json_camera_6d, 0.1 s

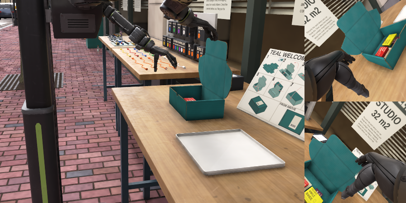R 197 -232 1238, 27 88 39, 87 -39 29, 81, tips 12 -11 103, 18 88 104, 3 90 106, -10 90 102, -23 87 86. L 63 -164 1536, 24 94 23, -95 19 24, 81, tips 13 10 103, 18 -88 105, 3 -90 105, -11 -90 102, -24 -88 86. Base. Camera 1236, 1 -96 -29
{"right": {"position": [0.197, -0.232, 1.238], "rotation": [-0.412, -0.266, 0.872, 0.871, -0.395, 0.291], "gripper": 0.081, "thumb": [0.012, -0.011, 0.103], "index": [0.018, 0.088, 0.104], "middle": [0.003, 0.090, 0.106], "ring": [-0.010, 0.090, 0.102], "little": [-0.023, 0.087, 0.086]}, "left": {"position": [0.063, -0.164, 1.536], "rotation": [-0.184, 0.281, -0.942, -0.952, 0.186, 0.242], "gripper": 0.081, "thumb": [0.013, 0.010, 0.103], "index": [0.018, -0.088, 0.105], "middle": [0.003, -0.090, 0.105], "ring": [-0.011, -0.090, 0.102], "little": [-0.024, -0.088, 0.086]}, "base": [0.000, 0.000, 0.000]}

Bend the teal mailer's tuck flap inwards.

{"right": {"position": [0.205, -0.237, 1.241], "rotation": [-0.396, -0.272, 0.877, 0.887, -0.359, 0.289], "gripper": 0.075, "thumb": [0.012, 0.000, 0.105], "index": [0.018, 0.082, 0.105], "middle": [0.003, 0.084, 0.106], "ring": [-0.010, 0.084, 0.102], "little": [-0.023, 0.067, 0.092]}, "left": {"position": [0.068, -0.160, 1.531], "rotation": [-0.252, 0.273, -0.928, -0.940, 0.158, 0.302], "gripper": 0.074, "thumb": [0.013, 0.000, 0.104], "index": [0.018, -0.082, 0.106], "middle": [0.003, -0.083, 0.105], "ring": [-0.011, -0.084, 0.102], "little": [-0.024, -0.084, 0.088]}, "base": [0.000, 0.000, 0.000]}
